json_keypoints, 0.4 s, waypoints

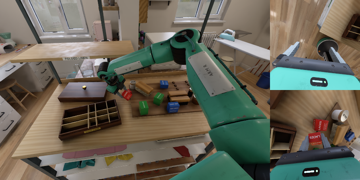R 666 -172 75, 9 -42 -90, 49 -77 41, 42. L 513 439 267, 0 0 -100, 0 -100 0, 110. Base. Head -23 39. Camera 134 -31 545, 71 -30 -63, -38 -92 0
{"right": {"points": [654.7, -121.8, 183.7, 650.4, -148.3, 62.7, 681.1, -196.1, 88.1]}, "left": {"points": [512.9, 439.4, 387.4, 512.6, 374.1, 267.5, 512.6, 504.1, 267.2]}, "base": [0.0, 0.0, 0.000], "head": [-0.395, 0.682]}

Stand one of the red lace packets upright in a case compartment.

{"right": {"points": [647.4, -120.8, 210.4, 648.0, -148.8, 90.8, 674.8, -189.1, 112.0]}, "left": {"points": [512.9, 439.2, 387.3, 512.8, 374.1, 267.4, 512.8, 504.1, 267.3]}}
